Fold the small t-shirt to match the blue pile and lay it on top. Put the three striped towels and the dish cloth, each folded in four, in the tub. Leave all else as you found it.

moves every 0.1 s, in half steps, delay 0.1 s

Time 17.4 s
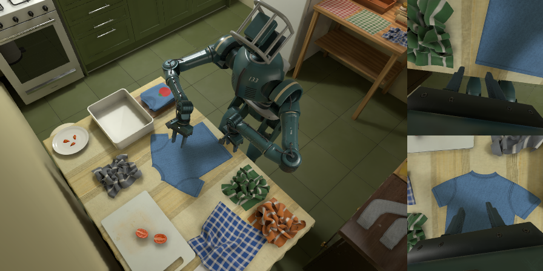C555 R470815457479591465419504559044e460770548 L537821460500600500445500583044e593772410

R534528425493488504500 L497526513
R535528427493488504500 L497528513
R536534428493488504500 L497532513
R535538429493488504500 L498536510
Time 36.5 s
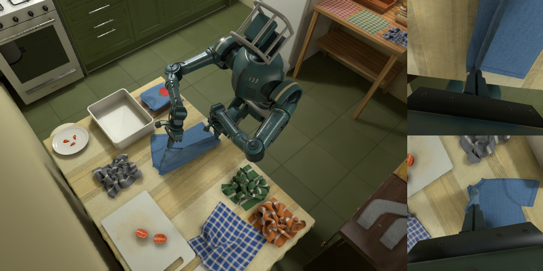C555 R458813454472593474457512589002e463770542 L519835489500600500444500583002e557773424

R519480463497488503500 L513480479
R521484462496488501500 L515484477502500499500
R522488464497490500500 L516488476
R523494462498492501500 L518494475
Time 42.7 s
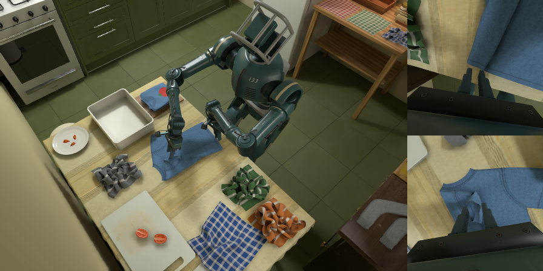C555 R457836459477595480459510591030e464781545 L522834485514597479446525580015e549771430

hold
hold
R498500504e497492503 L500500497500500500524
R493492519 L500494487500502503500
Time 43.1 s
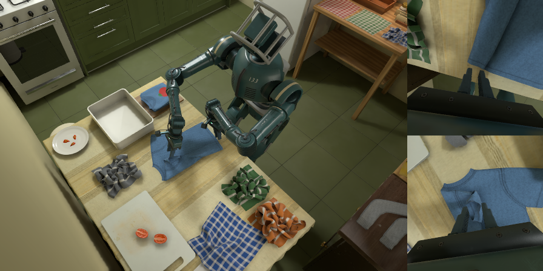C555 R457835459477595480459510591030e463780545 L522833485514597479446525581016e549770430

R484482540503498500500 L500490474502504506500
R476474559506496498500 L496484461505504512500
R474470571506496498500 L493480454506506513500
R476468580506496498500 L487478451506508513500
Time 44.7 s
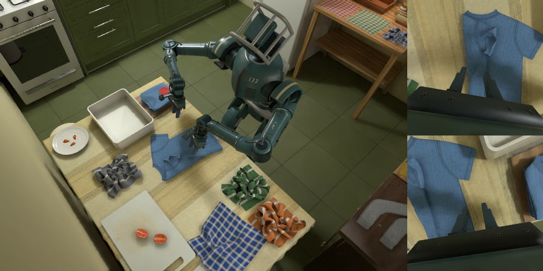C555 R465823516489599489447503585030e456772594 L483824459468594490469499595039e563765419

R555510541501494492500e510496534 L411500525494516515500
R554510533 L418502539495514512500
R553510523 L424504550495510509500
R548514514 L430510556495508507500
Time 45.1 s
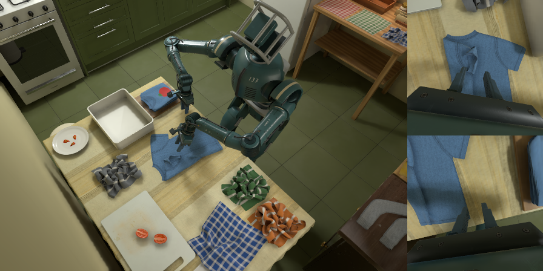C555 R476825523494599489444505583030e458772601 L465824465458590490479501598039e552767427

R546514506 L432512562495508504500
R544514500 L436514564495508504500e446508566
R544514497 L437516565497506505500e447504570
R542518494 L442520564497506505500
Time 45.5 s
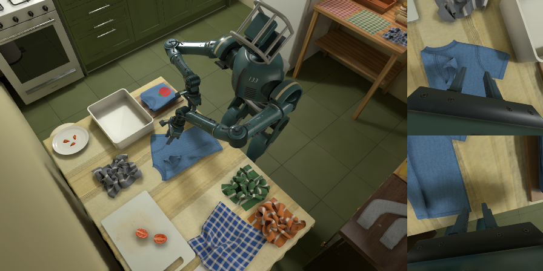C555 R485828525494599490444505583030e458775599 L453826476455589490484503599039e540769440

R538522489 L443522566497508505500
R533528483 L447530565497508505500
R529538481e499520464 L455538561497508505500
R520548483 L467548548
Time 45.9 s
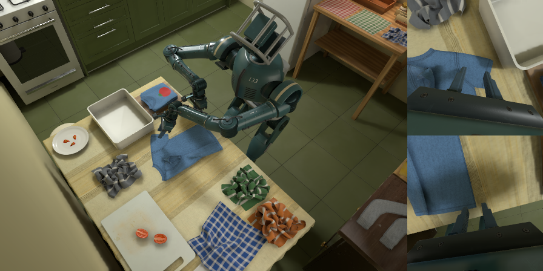C555 R494833522494599490444505583030e457780592 L439832492452587490489505599039e531773456

R511550488 L480552532498502501500
R505544491 L490546519
R502532493 L493532511
R502518496 L497518505
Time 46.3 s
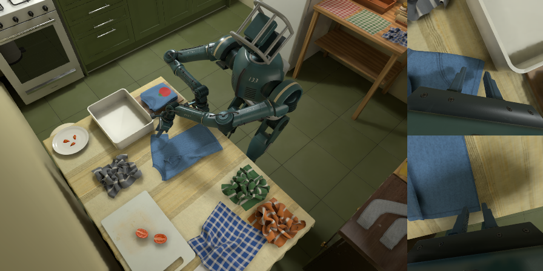C555 R496843519494599490444505583030e458785588 L435842498451587490490506599039e528779469

hold
hold
hold
R501506502 L500506500
R503512500 L501512502
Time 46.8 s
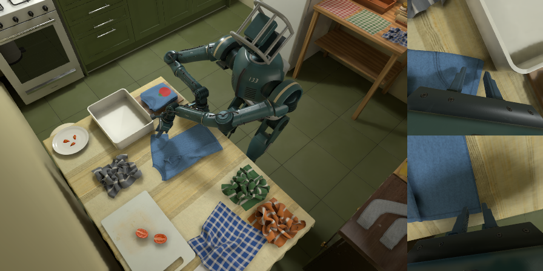C555 R496845519494599490444505583030e458786587 L435844499451586490490506599039e528780471

R504520499 L500520503
R504522499 L500524503
R506522501 L500524503
R504518499 L500520503
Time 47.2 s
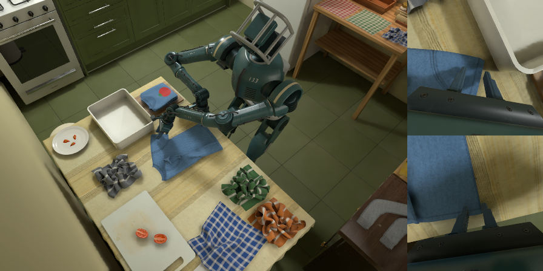C555 R497848519494599490444505583030e459788587 L435847499451587490490506599039e528782472

R503512497 L501514502
R502510499 L501514502
L501516502
hold
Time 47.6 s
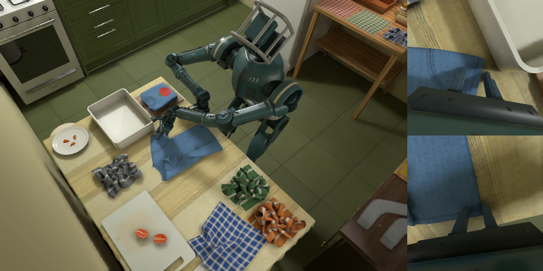C555 R498851519494599490444505583030e460790586 L435849499450586490490506599039e528784473

hold
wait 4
R497504503 L501514502
R495506504 L501512502
R495508504 L501510502
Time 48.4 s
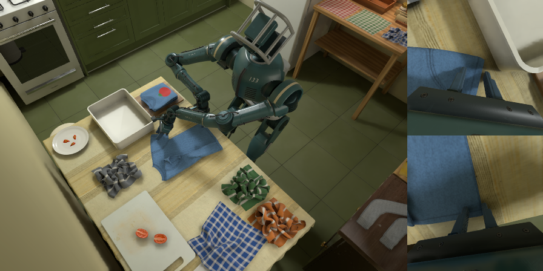C555 R498852519494599490444505583030e460790587 L435849499450586491490505599039e528784473

R497510505 L501508502
hold
hold
R498508501502500499495 L502508499499500498495
R500508497 L502508493
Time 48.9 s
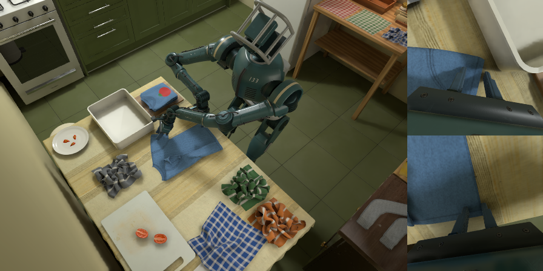C555 R498852519494599489444506583029e460790587 L435849499450586490490506599039e528784473

R504508492500500500495 L501508489
R505508491 L503508482499498498495
R505506491500500500495 L503508479
R505506491 L502508480497498497495
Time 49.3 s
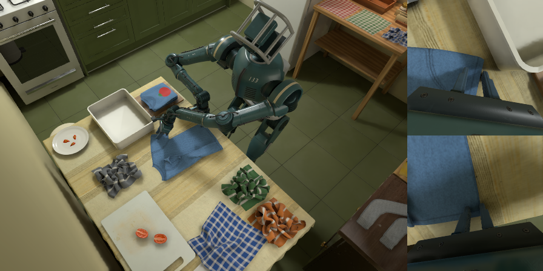C555 R498852519494599490444505583021e460790586 L435849499450586491491505599030e528784472

R503506495499500498495 L500508482
R502506496 L501508486497500500495
R502506499499500498497
L501508492499498498495
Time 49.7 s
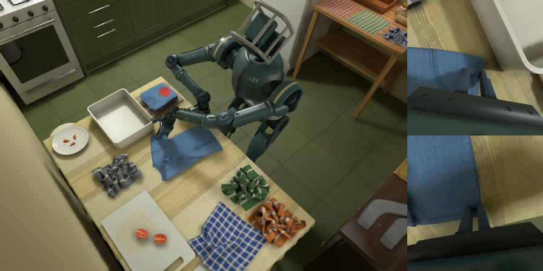C555 R499852518494599490444505583012e460791585 L435849497450586491491505599021e529784471

R500506500500500500497
L500508497499500498495
R500506500500500500497 L500508497499500498500
L500508500499500498497
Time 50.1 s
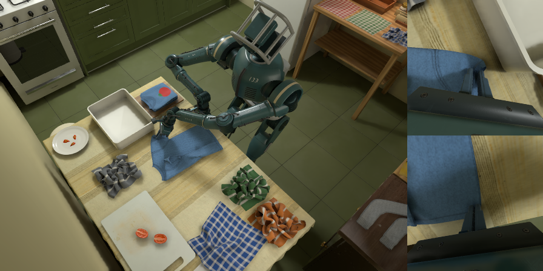C555 R499852517494599490444505583003e460791585 L435849496450586490490506599011e529784470

R500508500
L500508503502500499497
hold
hold
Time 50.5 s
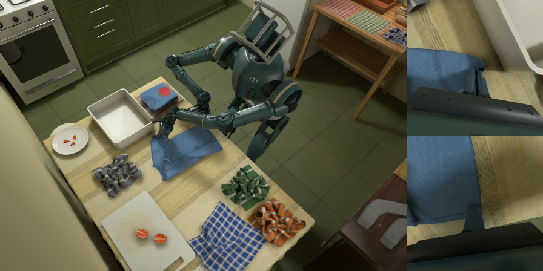C555 R499852517494599489444505583000e460791585 L435849496450586489490507599003e529784471

hold
R503498503503500495500
R505488503506500492500
R505480503506500492500
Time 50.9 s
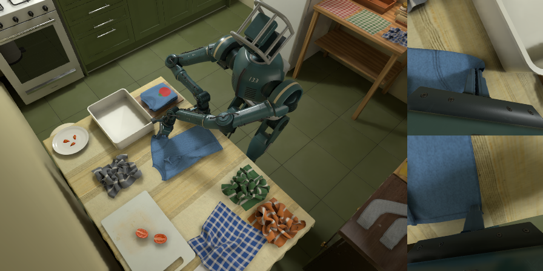C555 R499851518496600491444505583000e460790585 L435849496450586489490507599003e529784471

R505476503505500491500
R504480505505500491500
R503484503505500493500
hold
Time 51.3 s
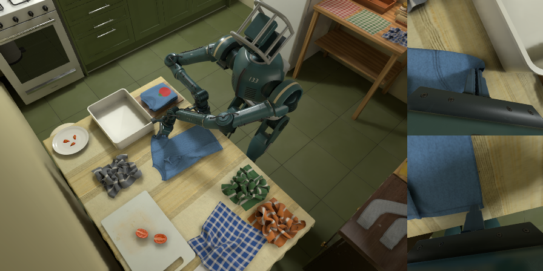C555 R500847518502600495444505583000e459788584 L435849496450586489490507599003e529784471

hold
hold
R495500504500500500540
R492500506
R492502506
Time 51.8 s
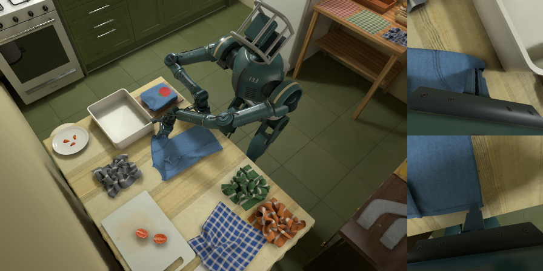C555 R500846519503600496444505583000e459788585 L435849496450586489490507599003e529784471

R497502503
hold
R500502500
R500510500e499498498
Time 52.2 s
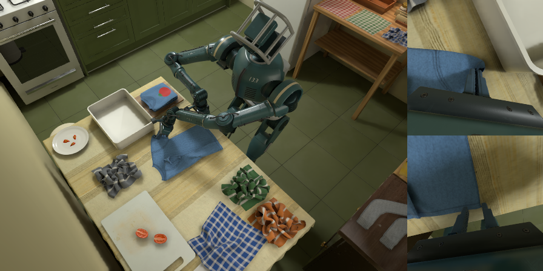C555 R500846520503600496444505583035e459788586 L435849496450586489490507599003e529784471

R500518500
R497514500
hold
hold
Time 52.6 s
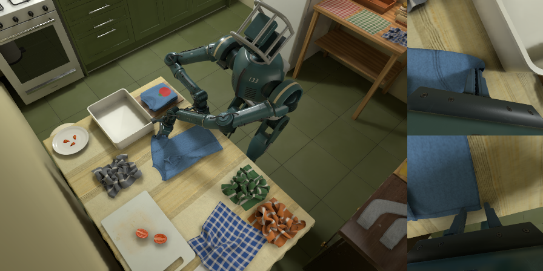C555 R500848520503600496444505583040e459788586 L435849496450586489490507599003e529784471

hold
R500506500
R500512497
R499516496
R499518496
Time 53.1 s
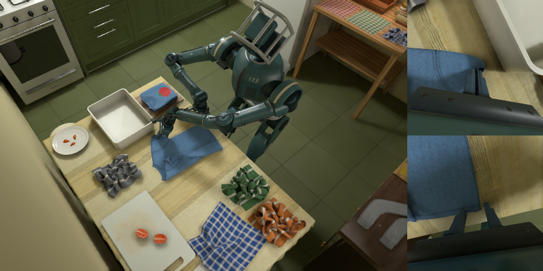C555 R500850520503600496444505583040e459788586 L435849496450586489490507599003e529784471

R499514498
R499510498
hold
hold
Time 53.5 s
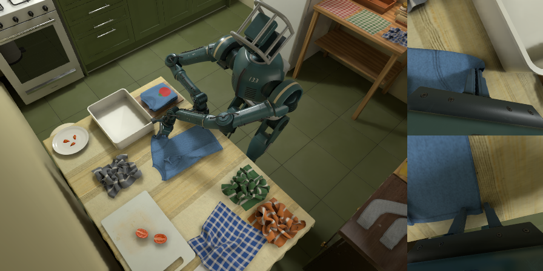C555 R500852519503600496444505583040e459790585 L435849496450586489490507599003e529784471

R502506496499500498495
R504506492
R505506491
R505506488500500500495
R505506488
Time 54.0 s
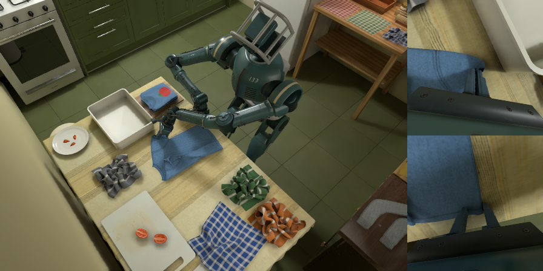C555 R500852518503600496444505583031e459790584 L435849496450586489490507599003e529784471

R505506491499500498495
hold
R500506497500500500495
hold
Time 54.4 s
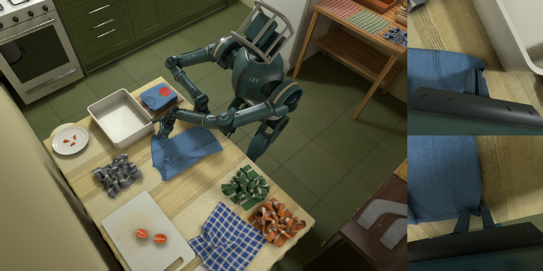C555 R501852516503600495444506583021e460791582 L435849496450586489490507599003e529784471

R498506501501500502495
hold
R497506503503500500495
hold
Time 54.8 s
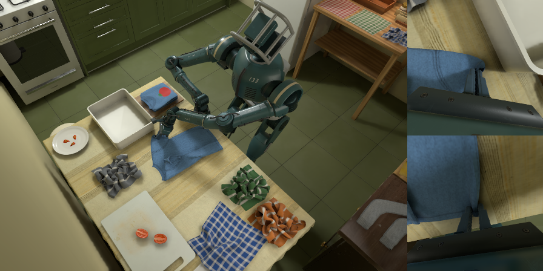C555 R501852516503600495444506583015e460791582 L435849496450586489490507599003e529784471

R497506503500500500497
hold
R498506504501500502497
hold
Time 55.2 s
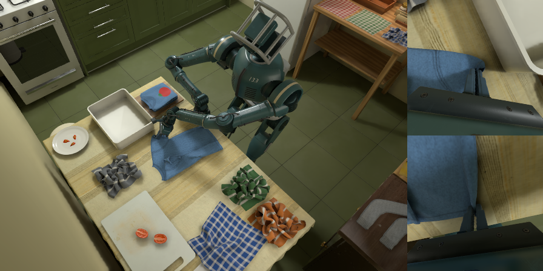C555 R501852516503600495444506583004e460791582 L435849496450586489490507599003e529784471

hold
hold
R500502500 L502496499502498499500
R500496500503500500500 L505484493503496497500e500484484
R503490497504500502500 L506470485503494497500e501478476
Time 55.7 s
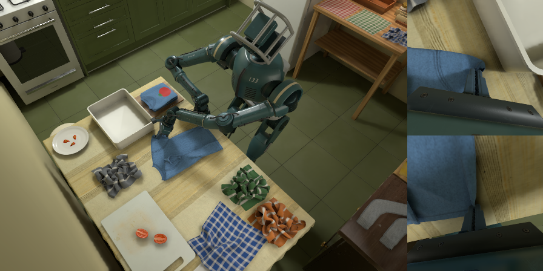C555 R501852516503600495444505583003e460791582 L435848496451586489490506599003e529784471

R503484495504500502500 L507458481502492499500e503472469
R505484493504500502500 L512456480503492497500
R505486493505500503500 L514458476505490496500
R506488492505500503500 L515462472505488496500
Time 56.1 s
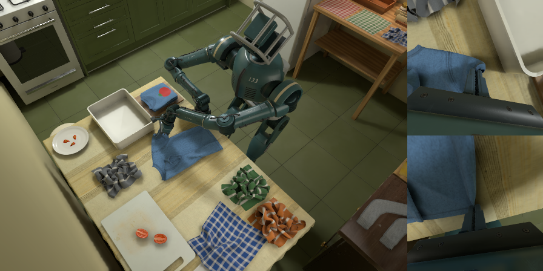C555 R502849515501600498444502583003e459790579 L437840492453587489484504599003e529778465

R505488491505500503500 L517466470505486496500
R505488491507500505500 L518468469505486496500
R507490489507500505500 L520472465505486496500
R507492489507500505500 L522476464506484498500
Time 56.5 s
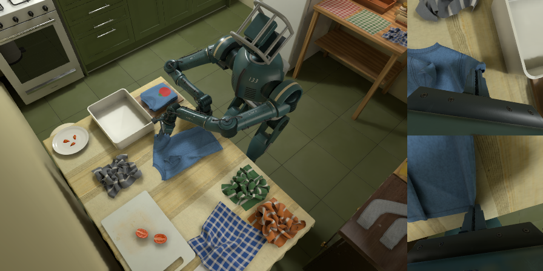C555 R503846513498600503444496583003e459790572 L441832485456589488475501597003e531774458

R508492488508500506500 L523482462506482495500
R508494488508500506500 L524486460506482495500
R508496488508500506500 L525492458506482495500e516488469
R508498488509500505500 L527500457506482495500
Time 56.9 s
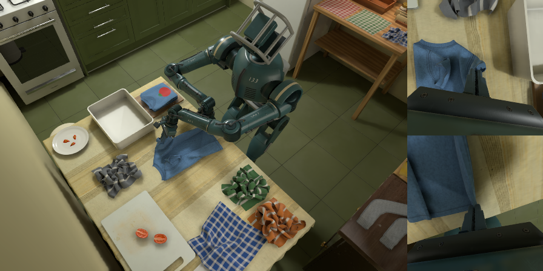C555 R505845511494599509445490583003e460790565 L446829477461591486463498593003e534772450

R510500487509500505500 L527506457506482495500
R508504488507500505500 L525514458506482495500
R508504488507500505500 L523520462506482495500
R507506489507500505500e509490467 L523526465506484495500
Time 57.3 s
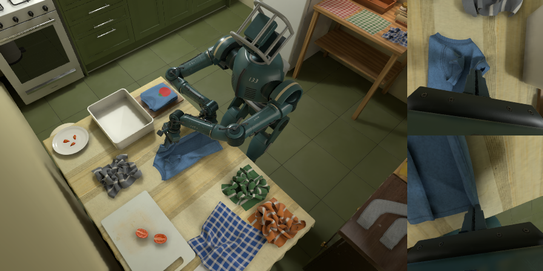C555 R507845508490598514445483582003e462790557 L452830468466593486451495587003e537772444

R507508489507500505500e506484466 L522532466505486496500
R507510489505500503500e506486469 L518536469505486496500
R506512492505500503500e507490474 L517538473503488497500
R503510495505500503500 L513534479503492497500
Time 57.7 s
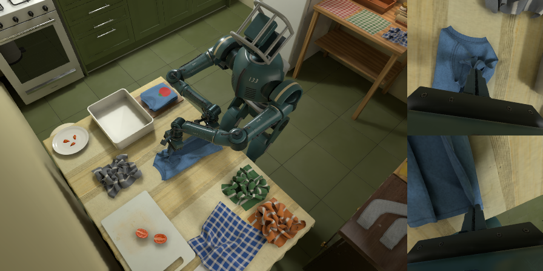C555 R508847506487597519446477581003e464788550 L456837461470595486442494581003e541775440

R503508495 L511532485502494499500
R503508497 L508526488502494499500
R502506499501500502500 L504518492
L502510496
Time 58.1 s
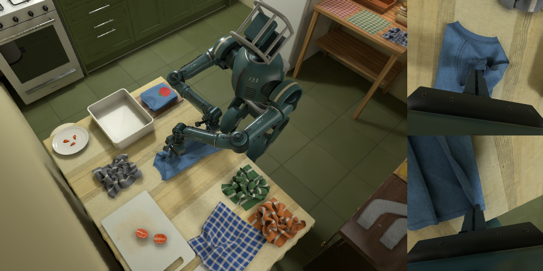C555 R509848505486597521446475580003e465788547 L458843458472595486438493578003e543779439

hold
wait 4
R502500499
hold
hold
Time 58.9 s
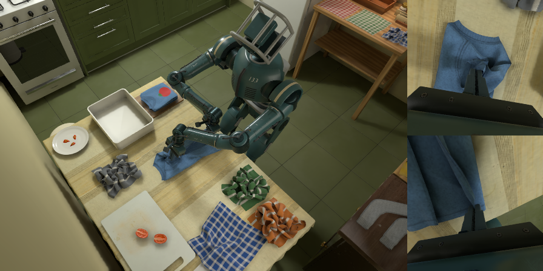C555 R509849505485597521446474580003e465788547 L458844457472595486438493578003e543779439

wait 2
R502498499 L502494496500496500500
L505490488500492500500
R502498496 L507488481500488500500
R503498495 L511490475500484500500
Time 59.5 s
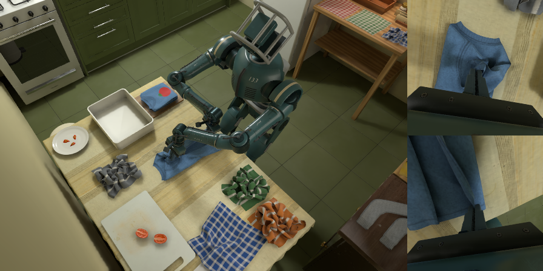C555 R509848504485597521446474580003e465788546 L458843456472595486436493577003e543779438

R505498493 L512496474500484500500
R505500493 L512502474501484502500
R505502493 L511506478501486502500
R503502495 L509508480500488500500e505496493
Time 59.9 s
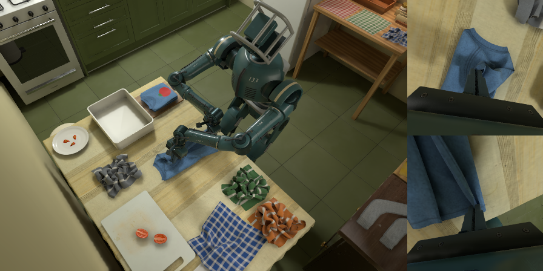C555 R510848503485597521446474580003e466788545 L461842451474595483428492569003e545778436

R502502496 L506508485500492500500
R502502499 L504506489500494500500
hold
hold
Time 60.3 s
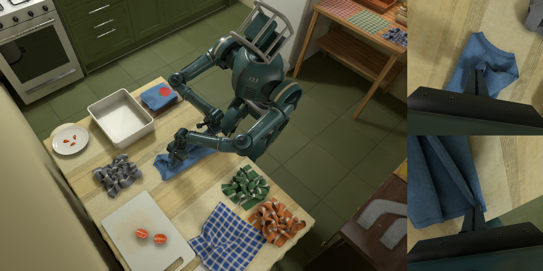C555 R511848502485597521446474580003e467788544 L462843448475595482423492564003e546778435

R500500500
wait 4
R500498500 L500490503500502500500
R498494501 L501478507500506500500
R498490501e494486499 L501466510500512500500
R498490504e493480498 L500460513500514500500
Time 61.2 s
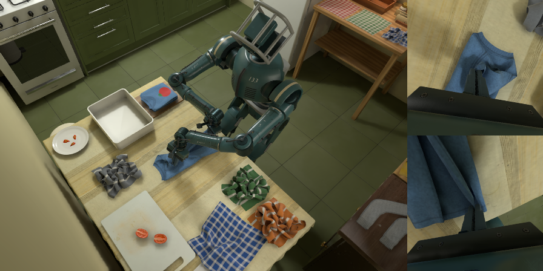C555 R511848502485597521446474580003e466788544 L462842448475595482424492565003e547777434

R498490504e493476495 L500458516499516498500
R497490505e492478499 L498460520499516498500
R497490505e494486502 L495460522500516500500
R495492507e495490504 L495460525498516501500
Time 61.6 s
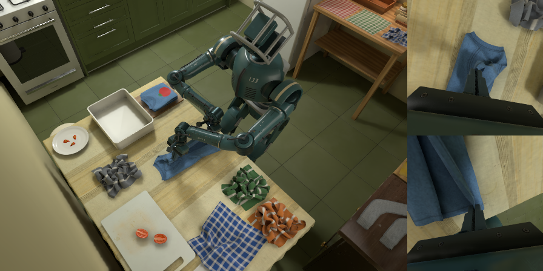C555 R510846503485597521446474580003e465784544 L462833452473595484433493573003e547773433

R495492507e495494507 L495462525494514505500
R494492508 L495464528491512510500
R495492509 L493466529489510512500
R495494509 L492468530489510512500
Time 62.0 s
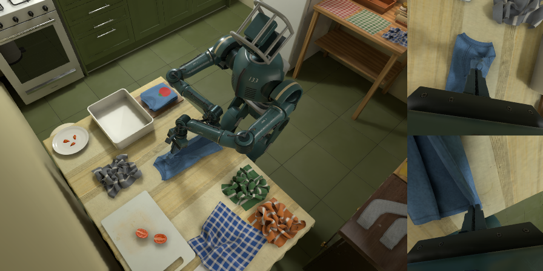C555 R509844505486597521446474580003e464782545 L461825457468593484441493580003e546769433

R495496509 L488472533489510512500
R492496509 L484478534490510513500
R491498510 L479486538492508509500
R492500512 L478496539494504505500
